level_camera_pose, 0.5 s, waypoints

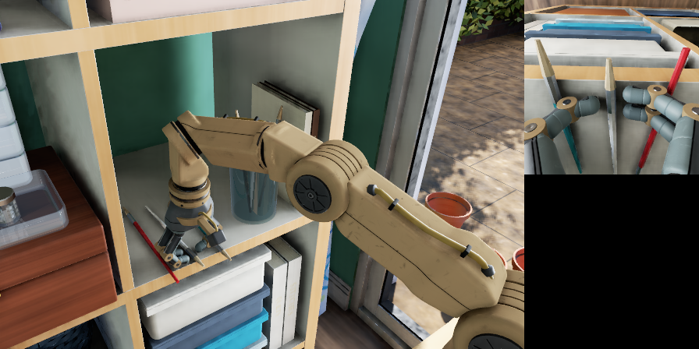R -104 515 566, -5 100 7, -77 0 -63, 19, tips 0 -17 108, 10 16 108, -10 16 109. Camera 514, 1 53 85, 100 -3 0
R474629392495600507423500437019t500500500i500500500m500500500

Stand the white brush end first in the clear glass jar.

R474629392495600507422500437007t500506500i500494501m500492500
